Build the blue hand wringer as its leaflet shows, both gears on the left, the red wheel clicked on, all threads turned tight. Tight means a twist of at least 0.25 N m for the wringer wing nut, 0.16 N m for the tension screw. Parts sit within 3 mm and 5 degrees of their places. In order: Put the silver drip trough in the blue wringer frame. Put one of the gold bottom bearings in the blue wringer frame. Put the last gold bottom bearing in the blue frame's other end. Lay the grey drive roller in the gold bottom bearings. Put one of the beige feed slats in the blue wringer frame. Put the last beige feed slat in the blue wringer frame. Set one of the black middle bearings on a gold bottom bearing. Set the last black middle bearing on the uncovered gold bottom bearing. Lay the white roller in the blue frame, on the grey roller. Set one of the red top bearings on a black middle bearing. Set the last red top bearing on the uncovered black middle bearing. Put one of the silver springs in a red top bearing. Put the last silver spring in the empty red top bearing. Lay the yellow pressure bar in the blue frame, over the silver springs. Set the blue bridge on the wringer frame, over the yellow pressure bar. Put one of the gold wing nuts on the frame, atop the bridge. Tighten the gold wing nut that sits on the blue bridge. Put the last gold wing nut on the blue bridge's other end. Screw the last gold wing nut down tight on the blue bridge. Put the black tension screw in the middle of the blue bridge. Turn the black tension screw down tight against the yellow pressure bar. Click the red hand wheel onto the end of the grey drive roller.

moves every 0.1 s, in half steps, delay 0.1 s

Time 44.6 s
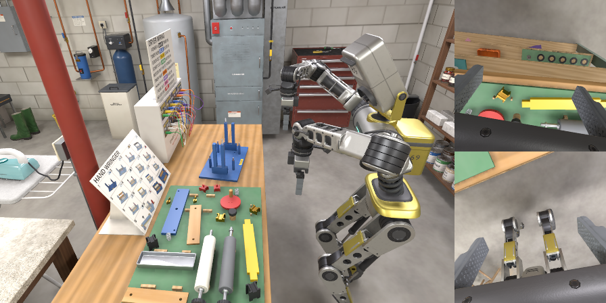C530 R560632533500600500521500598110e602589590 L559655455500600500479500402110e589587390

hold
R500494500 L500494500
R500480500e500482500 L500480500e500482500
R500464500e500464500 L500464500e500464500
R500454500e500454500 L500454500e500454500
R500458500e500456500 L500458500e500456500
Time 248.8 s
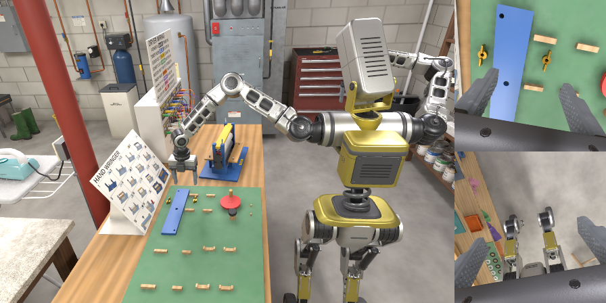C530 R645621563500600500600500491110e707578528 L447683489500600500599500489076e498585507

L461554423
L465552430499498502500
L471540444499498502500
L479528462
L490514481
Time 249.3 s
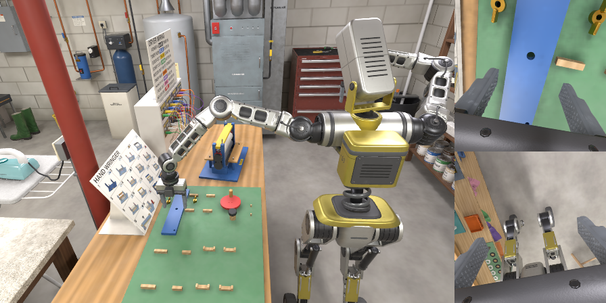C530 R645621563500600500600500491110e707578528 L438696472500600500600500491076e491598497

L497504494
hold
L500500500
hold
hold
L503518499500498500500
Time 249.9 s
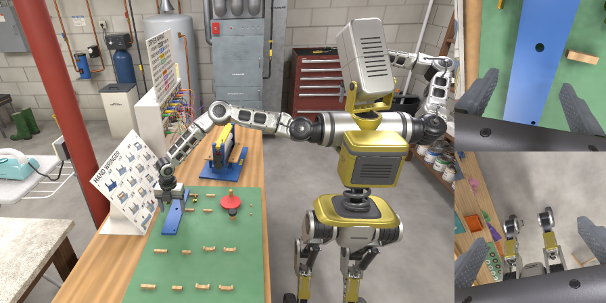C530 R645621563500600500600500491110e707578528 L437698469500600500600500491076e490601496

L505534498
L503538499
L500530500502500501500
hold
L500504500
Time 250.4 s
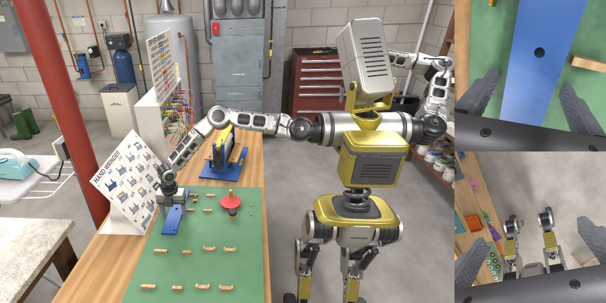C530 R645621563500600500600500491110e707578528 L437705469500600500600500492076e489605494

L499500502
hold
L500500500500500500470
hold
hold
L500500500
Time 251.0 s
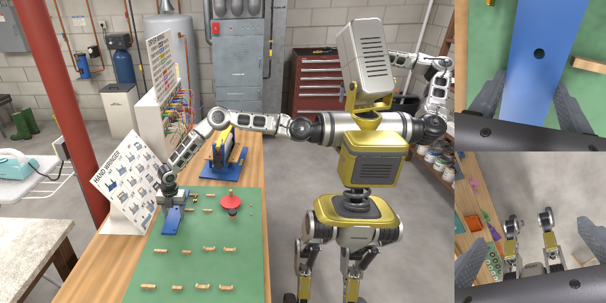C530 R645621563500600500600500491110e707578528 L437705469500600501600501492058e489606493

L500498500
L500484500
L501464503
L503438515
L509420530
L515418553501502498500
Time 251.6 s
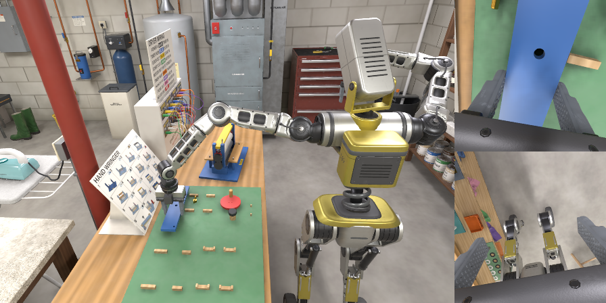C530 R645620563500600500600500491110e707578528 L438699470499600500600501492058e490600496

L520424574501504498500
L524432587e538442556
L527438591503504499500
L528442594503504499500
L528442594501504498500
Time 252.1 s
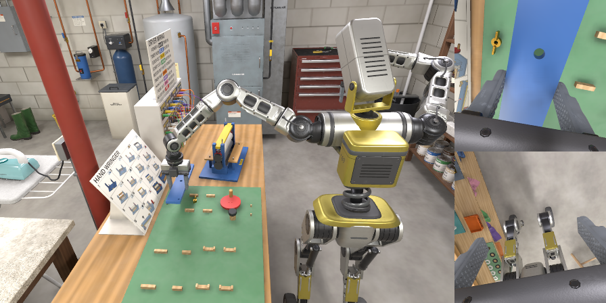C530 R645621563500600500600500491110e707578528 L443680490500600500599500489058e500584510

L528442594500504500500
L529444592502504501500
L530444593503504499500
L531444591503504499500
L535446593503504499500
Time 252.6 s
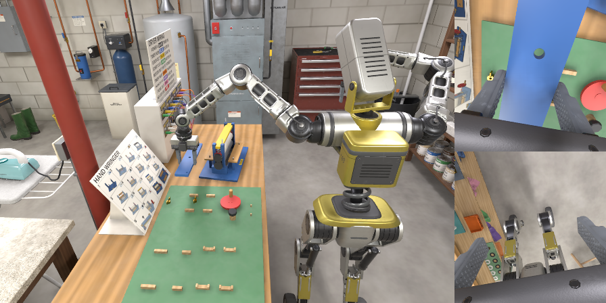C530 R645621563500600500600500491110e707578528 L451665515500600500599500485058e513574523

L540450591503504499500
L543452590
L548454589500504500500
L556458588
L562464584503504499500
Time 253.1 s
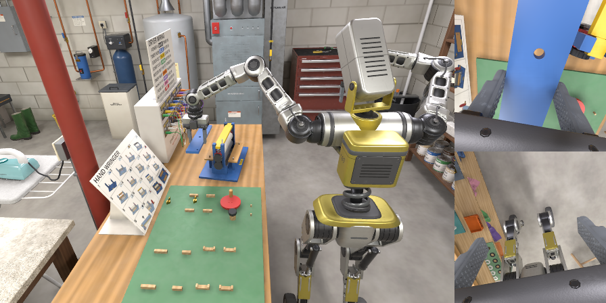C530 R645621563500600500600500491110e707578528 L463652542500600499598500482058e532569534

L571470580503504499500
L576478574503504499500
L576492571503504499500
L570506564
L548520543500502500500
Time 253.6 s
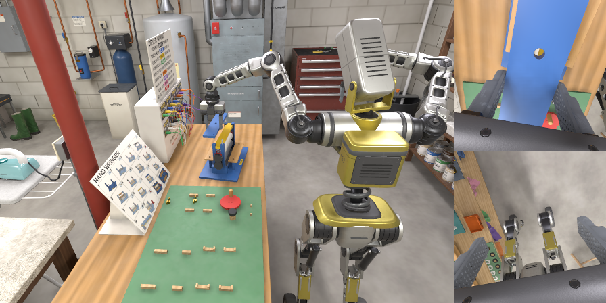C530 R645621563500600500600500491110e707578528 L481647561500600500598500479058e546568539

L523526521
L505518507
L502504501
hold
hold
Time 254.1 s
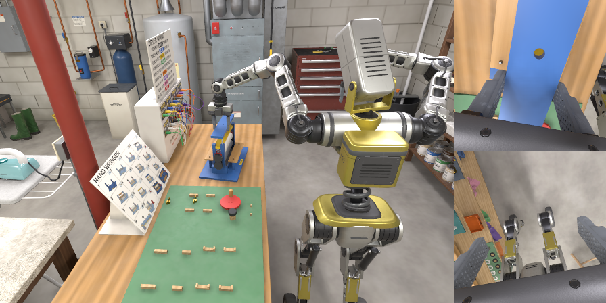C530 R645621563500600500600500491110e707578528 L488652567500600499598500478058e551571542

L500496500503500499500
L500502500503502499500
L503506499503502499500
L504508500504500500500
L504506500
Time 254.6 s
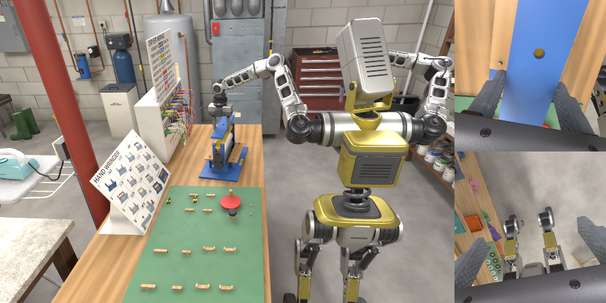C530 R645621563500600500600500491110e707578528 L488653567500600500597500477058e550571542

L502506501
L500508500
L500508500
L500508500
L500508500
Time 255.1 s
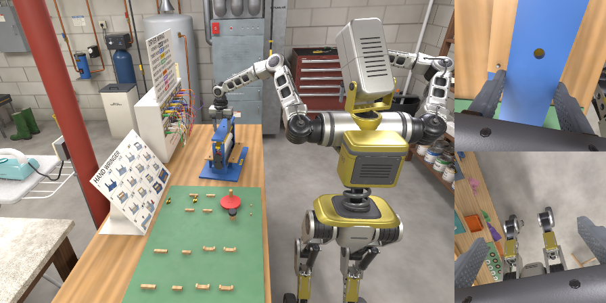C530 R645621563500600500600500491110e707578528 L488656567500600501597500477058e550571543

L500508500
L500508500
L501508498
L503508499
L502508501
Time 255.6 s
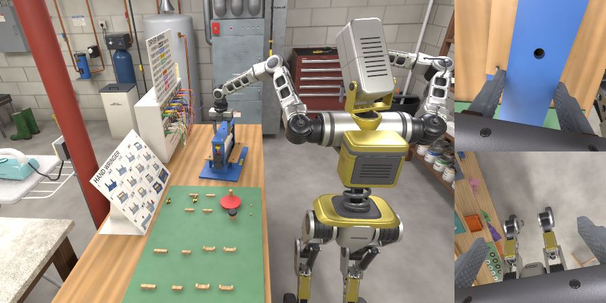C530 R645621563500600500600500491110e707578528 L488660566500600501597500477058e549573544

L499506502
hold
L500498500
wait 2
L502500501500500500510
hold
